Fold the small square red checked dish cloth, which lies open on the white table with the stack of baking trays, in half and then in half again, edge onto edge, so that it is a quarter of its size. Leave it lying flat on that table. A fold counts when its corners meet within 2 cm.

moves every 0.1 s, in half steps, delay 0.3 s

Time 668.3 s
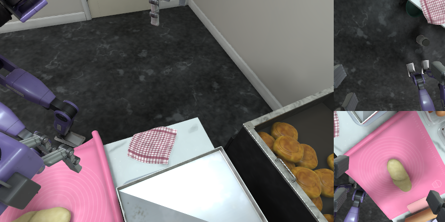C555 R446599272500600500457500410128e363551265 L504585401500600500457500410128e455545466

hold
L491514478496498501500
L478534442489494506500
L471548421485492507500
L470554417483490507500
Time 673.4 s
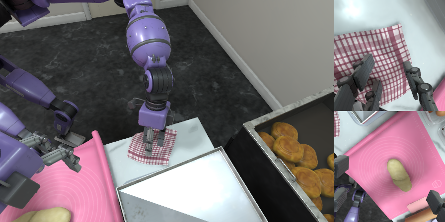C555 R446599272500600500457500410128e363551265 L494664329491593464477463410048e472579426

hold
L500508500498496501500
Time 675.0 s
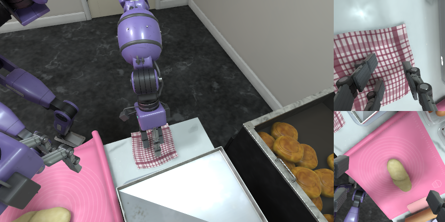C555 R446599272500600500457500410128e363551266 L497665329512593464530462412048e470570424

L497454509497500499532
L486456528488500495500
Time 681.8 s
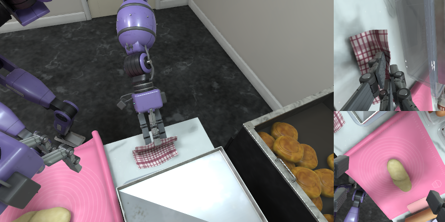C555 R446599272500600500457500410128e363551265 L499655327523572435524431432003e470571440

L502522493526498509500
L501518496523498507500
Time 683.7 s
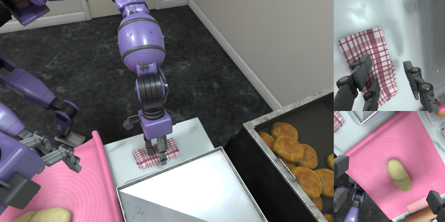C555 R446599272500600500457500410128e363551265 L501661320512593465531463412053e469570415

L487442504500498500520
L473450513500488500500e490448516
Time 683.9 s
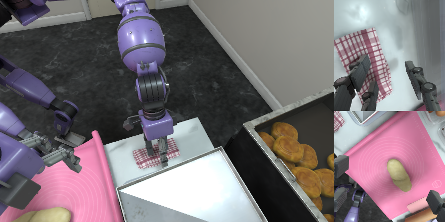C555 R446599272500600500457500410128e363551265 L502656317512593465531463413064e469569414

L462466518500478500510
L462478520500472500500
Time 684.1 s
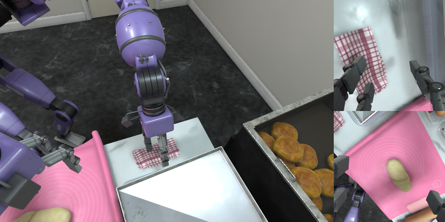C555 R446599272500600500457500410128e363551265 L501651318512593465531463413074e468567414

L467486521500468500500
L469494520500468500500
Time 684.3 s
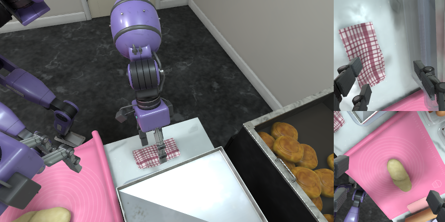C555 R446600272500600500457500410128e363552265 L498647319515593466536463415086e467562416

L468496518501468502503
L468498518501468502500e493482498
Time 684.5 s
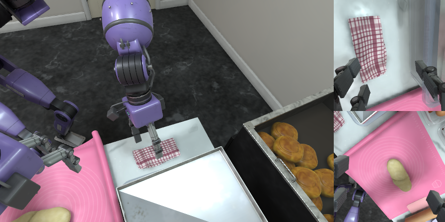C555 R446599272500600500457500410128e363552265 L493644322520593468548462421089e465554418

L471500520502472499500e499494503
L481500514502482499500
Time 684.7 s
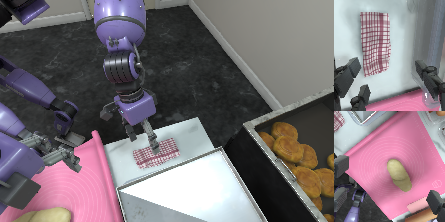C555 R446599272500600500457500410128e363552265 L490644324523592469555462426091e464552418

hold
hold
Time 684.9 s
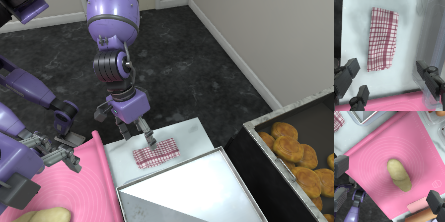C555 R446599272500600500457500410128e363551265 L487643326526593473564462433092e463549418

hold
L531520492500486500480
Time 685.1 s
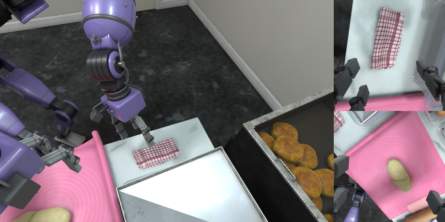C555 R446599272500600500457500410128e363551265 L485643327528593474567462436092e463549418

L562542485500472500461
L571560480501468502500e505546450
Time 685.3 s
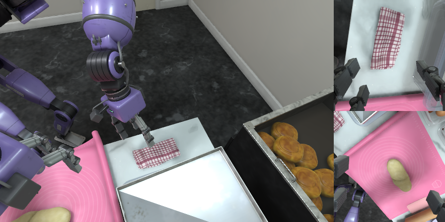C555 R446600272500600500457500410128e363551265 L485643327528593475567462436092e463549418

L567566481500470500460e502548447
L551564484499476498462
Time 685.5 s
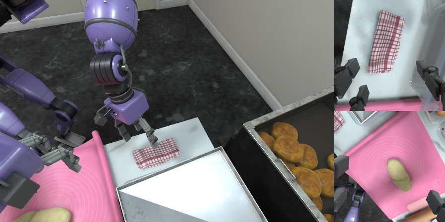C555 R446599272500600500457500410128e363551265 L490646326529593477572462441092e464551417

L536554487497482499500
L518532492497490499500
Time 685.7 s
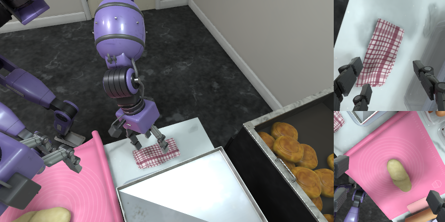C555 R446600272500600500457500410128e363551265 L497653324531593481579463450073e465556411

L506510498
hold
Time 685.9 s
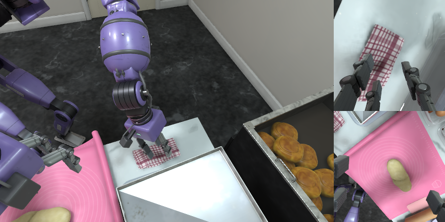C555 R446599272500600500457500410128e363551265 L503661322533593484583463458044e465564404

L500498500
hold
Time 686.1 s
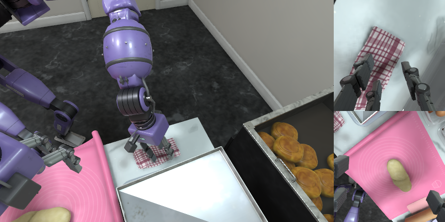C555 R446600272500600500457500410128e363551265 L504663321533593484584463460044e465565404

L502504499
L500510500
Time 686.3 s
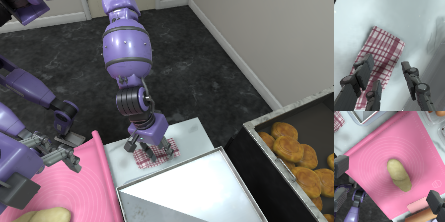C555 R446599272500600500457500410128e363551265 L504663322534593483583462460044e465565404

L498514501
L498510501502506499500
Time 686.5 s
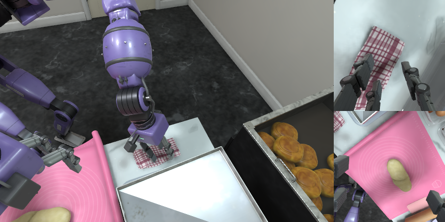C555 R446599272500600500457500410128e363551265 L504663322534593483583462460044e465565404

L498510501502514499500
L497508503500524500500
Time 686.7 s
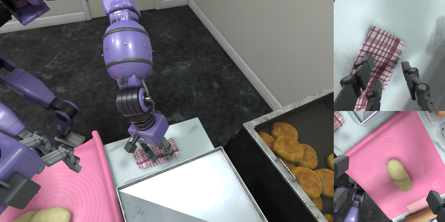C555 R446599272500600500457500410128e363551265 L504663322534593483583462460043e465566404

L494508506500532500500e508500525
L492508509500536500500
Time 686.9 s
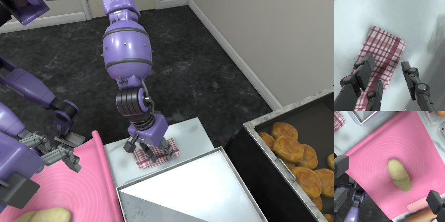C555 R446599272500600500457500410128e363551265 L504664321534593483582462457043e465566404

L492506509500536500500
L494506506501536502500
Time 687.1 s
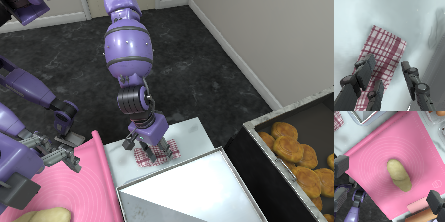C555 R446599272500600500457500410128e363551265 L503664322532593479577462449043e466566406

L494506506501536502500
L492504507500536500500
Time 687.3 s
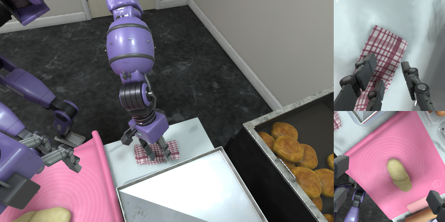C555 R446599272500600500457500410128e363551265 L502664322529593475569462439043e467566408

L490504509500536500500e507508527
L492504509500536500500
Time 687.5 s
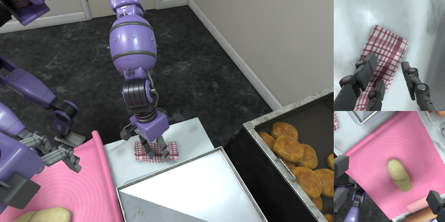C555 R446599272500600500457500410128e363551265 L501664323524593471558463428043e468568413

L492504507500536500500
L490506509501536502500
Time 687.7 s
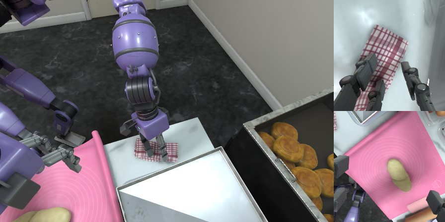C555 R446599272500600500457500410128e363551265 L500664324521593469551462422042e469569415

L490504509501536502500
L490504509500534500500
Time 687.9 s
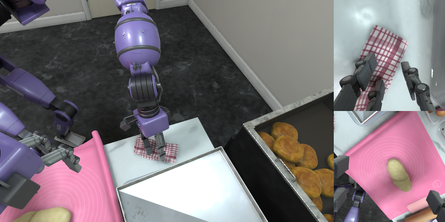C555 R446599272500600500457500410128e363551265 L499664324515593466537462415042e470570419

L492504507500534500500
L490504507500536500500
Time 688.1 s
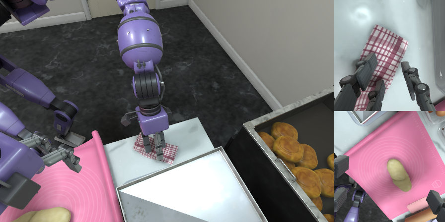C555 R446599272500600500457500410128e363551265 L498664325510593464525463411042e470573421

L490504509501536502500e502516514
L490504509501536502500e502516508
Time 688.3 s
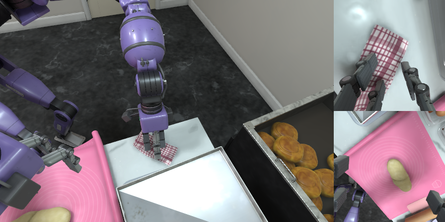C555 R446599272500600500457500410128e363551265 L498664326507593463516462409042e471574423

L490504509500536500500e502518508
L490504509500536500500e502518506
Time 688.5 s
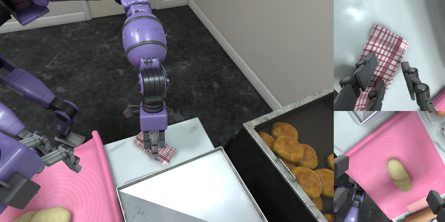C555 R446599272500600500457500410128e363551265 L496664327501593462501462407042e471577425

L490504509501536502500
L490504509501536502500
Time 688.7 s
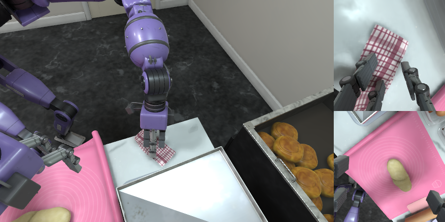C555 R446599272500600500457500410128e363551265 L496664327497593463491463408042e471577425

L490504509500532500500
L494504506500522500500
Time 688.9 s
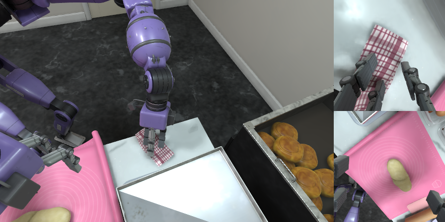C555 R446599272500600500457500410128e363551265 L495664329492593463478463410042e472579426

L495502506501512502500
L497496503
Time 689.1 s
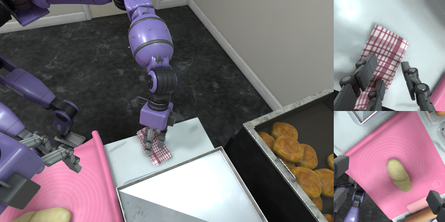C555 R446599272500600500457500410128e363551265 L494664329487593465467462413043e472581426

L497484503500502500518
L490466503500498500500
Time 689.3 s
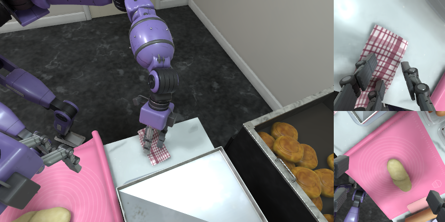C555 R446599272500600500457500410128e363551265 L493664330484593466461462416043e472583426

L485458507498492501532e498464521
L485466513496480501500e498464534
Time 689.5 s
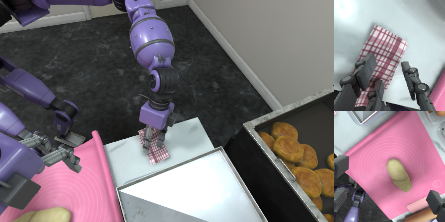C555 R446599272500600500457500410128e363551265 L493663330484593466460462416043e472583426

L488478516492472502538
L493486517492468502500
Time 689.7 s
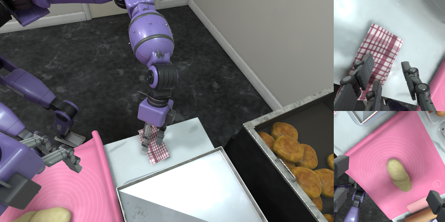C555 R446599272500600500457500410128e363551265 L491658331485592465462462416044e472578429

L495490518493466504516
L497492516490466503500
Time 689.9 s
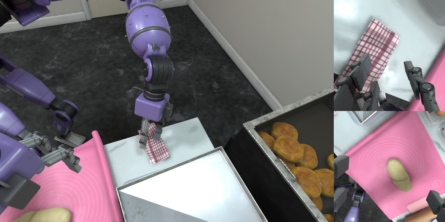C555 R446599272500600500457500410128e363551265 L490656332487592462469460413061e471576431

L499496517490468501500
L499496517492468501500
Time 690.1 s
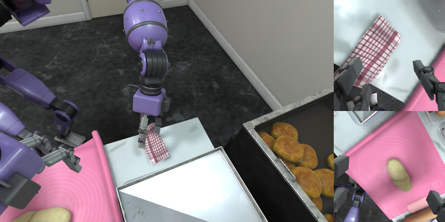C555 R446599272500600500457500410128e363551265 L489654335493590457484457411086e471573438

L500496519492466501504e492472528
L500496519492466501500
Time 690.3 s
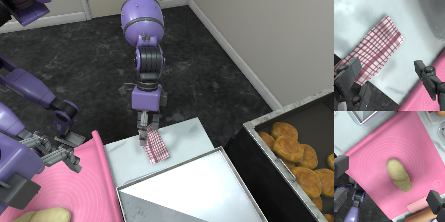C555 R446599272500600500457500410128e363551265 L489654337498588453495453412086e470571443

L498496520491466499500
L498498520491466499500
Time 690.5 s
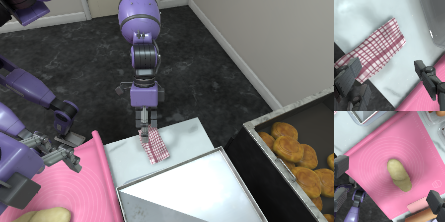C555 R446599272500600500457500410128e363551265 L489653338503587451504451413088e470570444

L499498517491472499500
L499498509496486499500
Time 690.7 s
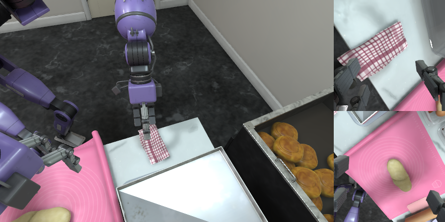C555 R446599272500600500457500410128e363551265 L489653340510585449515448416090e469567447

hold
hold
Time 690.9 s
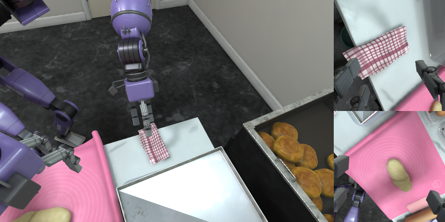C555 R446599272500600500457500410128e363551265 L489653342517584448525445420090e468565450

L498510526486500496485
L493518552472500490474
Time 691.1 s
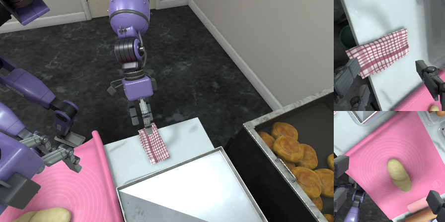C555 R446599272500600500457500410128e363551265 L488652343519583447527444422090e468565451

L491526559465500490500
L492526547465500490469
